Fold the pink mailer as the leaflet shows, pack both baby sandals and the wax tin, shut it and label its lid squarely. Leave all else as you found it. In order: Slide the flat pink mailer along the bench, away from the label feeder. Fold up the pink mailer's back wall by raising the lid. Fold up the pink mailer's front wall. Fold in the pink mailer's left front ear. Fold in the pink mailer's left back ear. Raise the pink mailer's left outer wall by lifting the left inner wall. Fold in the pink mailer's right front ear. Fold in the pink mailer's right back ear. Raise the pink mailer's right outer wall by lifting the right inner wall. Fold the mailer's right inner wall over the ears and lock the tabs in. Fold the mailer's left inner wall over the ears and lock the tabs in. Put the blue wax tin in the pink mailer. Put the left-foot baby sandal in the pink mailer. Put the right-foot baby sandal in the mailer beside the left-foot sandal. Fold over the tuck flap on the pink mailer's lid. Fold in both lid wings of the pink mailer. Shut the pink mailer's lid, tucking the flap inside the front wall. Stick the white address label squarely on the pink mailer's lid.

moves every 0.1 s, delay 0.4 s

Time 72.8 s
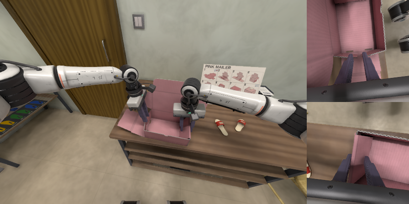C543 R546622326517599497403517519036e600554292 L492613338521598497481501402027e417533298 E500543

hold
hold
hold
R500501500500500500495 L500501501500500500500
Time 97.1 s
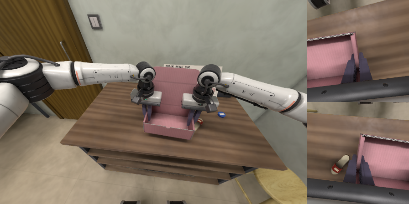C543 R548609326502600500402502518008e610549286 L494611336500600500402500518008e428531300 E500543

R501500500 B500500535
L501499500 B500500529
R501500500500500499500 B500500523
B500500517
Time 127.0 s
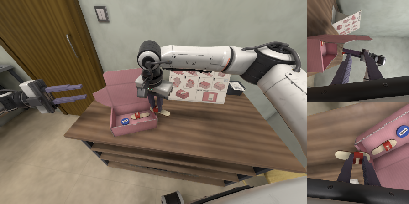C543 R501592335507598520405500533025e570529316 L428565337597500525492405530036e378546249 E486543

R484541504500490501500 L505494509469500492500
R492538506 L505495510469500492500
R496530506 L505495511469500493500e508492513
R498524505 L505496510472500493500
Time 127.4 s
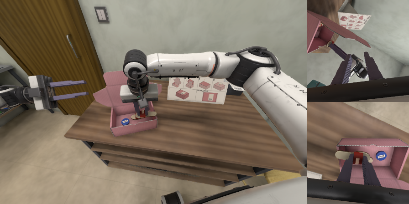C543 R485598331496598520402501479025e562534317 L431562340597500525482431571036e380543252 E486543

R499520504500500500517 L503495509476500494500
R499512502 L502497506482500496500
R500505501 L502498504488500497500
L501499502493500498500
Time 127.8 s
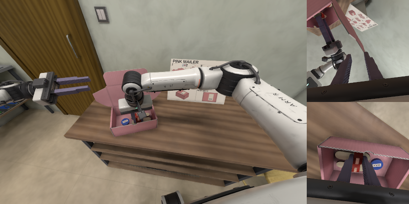C543 R481613333495598520403500475025e559541317 L433559345597500525476474594036e383540257 E486543

hold
hold
hold
hold
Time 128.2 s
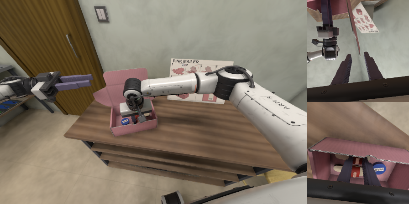C543 R481618334495598520403500475040e559543317 L434558347597500525475499597036e385540260 E486543

R501486497
R502470494
R502456491
R504448490500502500492
R516448495500509500500
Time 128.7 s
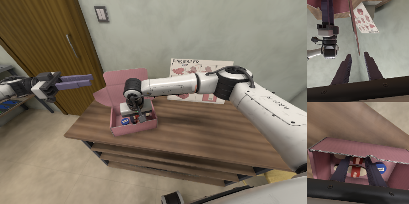C543 R481615334495598520403500475042e559541317 L434558347597500525475500597036e385540259 E486543

R529454502500517500500
R543466510499525500500
R552476516499532499500
R554480520499536500500
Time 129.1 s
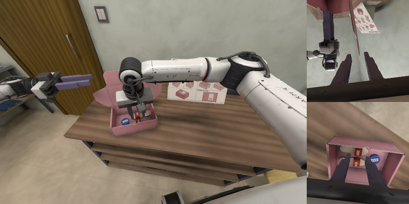C543 R485594331496598521402500481042e563531317 L434558347597500525475500597036e385540260 E486543

R550481522497537501500
R537480527494536505500
R521480531491535509500e509493496
R507480535489535512500e498495499
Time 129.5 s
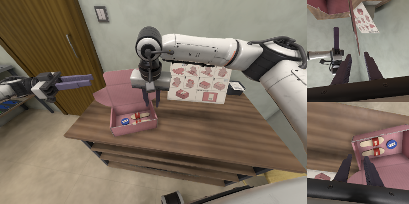C543 R506581337504598520404499526034e577525315 L434558347597500525475500597036e385540260 E486543

R497480538489533515500
R493482538489530516500
R492483535490528514500
R493487527493521511500
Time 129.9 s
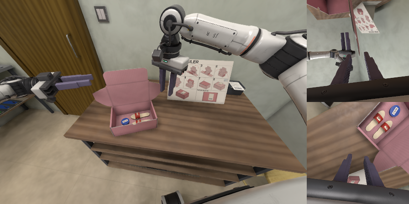C543 R517572351498600504433496574034e582522313 L434557347597500525475500597036e385539260 E486543

R495491518496514507500
R498496510498507503500
hold
hold
